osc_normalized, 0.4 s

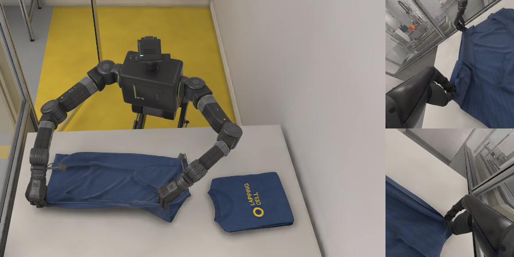R 731 -301 840, 2 1 -100, 100 9 2, 0, tips 16 36 125, 20 51 126, 9 51 127, -13 47 122, -28 48 109. L 648 217 931, 5 -7 -100, -56 82 -8, 0, tips 14 -36 125, 21 -49 125, 6 -49 126, -12 -47 122, -27 -49 109. Base. Camera 1531 393 2465, -65 -7 -76, -19 98 8

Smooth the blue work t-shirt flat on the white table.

[-0.060, -0.003, 0.071, 0.000, 0.002, 0.019, 1.00, 0.000, 0.000, 0.000, 0.000, 0.000, 0.000, 0.000, 0.000, 0.000, 0.000, 0.000, 0.000, 0.000, 0.000, 0.000, -0.112, -0.073, 0.111, 0.015, 0.005, -0.192, 1.00, 0.000, 0.000, 0.000, 0.000, 0.000, 0.000, 0.000, 0.000, 0.000, 0.000, 0.000, 0.000, 0.000, 0.000, 0.000, 0.000, 0.000, 0.000]
